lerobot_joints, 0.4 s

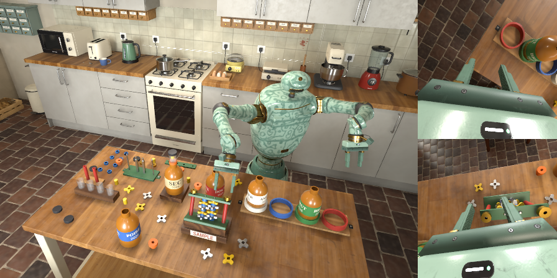R joints -22 120 24 68 114 -58 -135, 620 -639 252, 56 -33 -76, -50 -87 1, 62. L joints 122 16 -92 74 -120 97 16, 647 50 247, 38 -9 -92, -24 -97 0, 54. Torso joints 222. Base. Camera 1460 -1013 1106, -79 28 -54, 32 95 2
{"right_j1.pos": -21.9, "right_j2.pos": 120.1, "right_j3.pos": 23.7, "right_j4.pos": 68.3, "right_j5.pos": 114.0, "right_j6.pos": -57.5, "right_j7.pos": -134.6, "right_grip.pos": 56, "left_j1.pos": 121.6, "left_j2.pos": 15.7, "left_j3.pos": -92.4, "left_j4.pos": 73.7, "left_j5.pos": -119.7, "left_j6.pos": 97.2, "left_j7.pos": 15.7, "left_grip.pos": 49, "t1.pos": 222.1, "forward.pos": 0.0, "left.pos": 0.0, "turn_left.pos": 0.0}

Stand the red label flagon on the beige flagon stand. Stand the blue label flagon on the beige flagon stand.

{"right_j1.pos": -21.8, "right_j2.pos": 119.9, "right_j3.pos": 23.7, "right_j4.pos": 68.3, "right_j5.pos": 114.0, "right_j6.pos": -57.5, "right_j7.pos": -134.7, "right_grip.pos": 56, "left_j1.pos": 121.6, "left_j2.pos": 15.6, "left_j3.pos": -92.4, "left_j4.pos": 73.7, "left_j5.pos": -119.7, "left_j6.pos": 97.3, "left_j7.pos": 15.8, "left_grip.pos": 49, "t1.pos": 222.1, "forward.pos": -3.7, "left.pos": -17.0, "turn_left.pos": 0.0}
